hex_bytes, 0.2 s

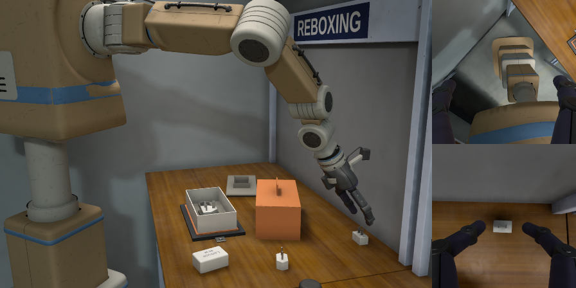R 327 387 867, 48 87 10, 21 0 -98, 48, tips 0 -33 146, 0 32 147. L -400 35 1263, 0 100 0, 88 0 -48, 126, tips 0 75 146, 0 -74 147. Base. Camera 459, -1 24 97, 100 2 0

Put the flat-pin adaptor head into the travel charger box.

7EE80B8208008008009DA8008008008008008007FA7FA7FE800800800000800800800800800800800800800
